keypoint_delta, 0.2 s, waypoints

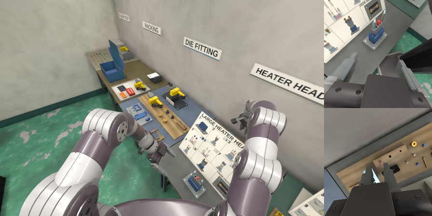R 516 676 510, 22 97 6, 30 -1 -95, 28. L 35 662 291, 63 72 -30, -43 0 -90, 94. Base. Camera 813, 0 69 73, 100 0 0

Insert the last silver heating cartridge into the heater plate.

R501503500500499502501500502 L500500500499499500500499500 B500500500
